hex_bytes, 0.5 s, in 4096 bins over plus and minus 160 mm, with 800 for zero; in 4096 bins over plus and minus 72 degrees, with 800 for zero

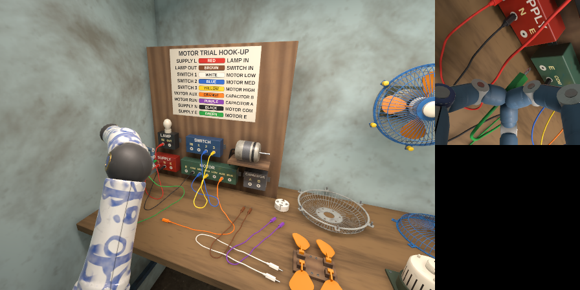R -297 382 820, 31 73 61, 93 -35 -4, 1, tips 0 -9 133, 5 3 130, -8 6 134. Base. Camera 547, 1 33 94, 100 -2 0

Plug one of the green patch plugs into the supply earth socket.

7FE792CB283179D807FFF8008147F47F97F57FB8137FA7F5800800800
